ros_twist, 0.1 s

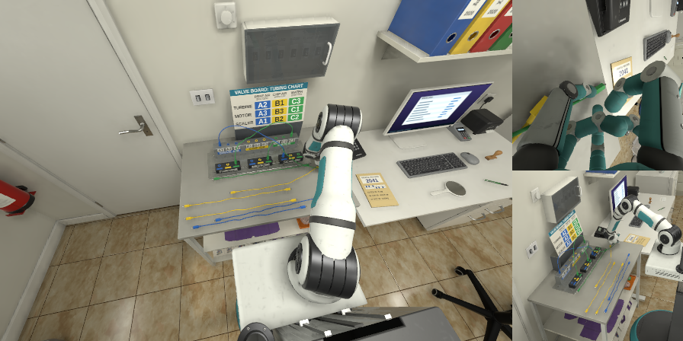R 584 -391 877, 5 -71 -71, -93 -29 23, 26, tips 0 -17 146, 26 -8 108, 16 21 108, -12 16 147, 20 7 93. Base. Camera 15 171 1732, 58 -12 -81, -20 -98 0

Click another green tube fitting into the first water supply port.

twist: {linear: {x: 0.004, y: -0.050, z: -0.043}, angular: {x: 0.00, y: 0.00, z: 0.00}}
gripper: {position: 0.027}
thumb: {thumb_x: 0.000, thumb_y: 0.000, thumb_z: 0.000}
index: {index_x: 0.000, index_y: 0.000, index_z: 0.000}
middle: {middle_x: 0.000, middle_y: 0.000, middle_z: 0.000}
ring: {ring_x: 0.000, ring_y: 0.000, ring_z: 0.000}
little: {little_x: 0.000, little_y: 0.000, little_z: 0.000}
cmd_vel: {linear: {x: 0.000, y: 0.000}, angular: {z: 0.00}}
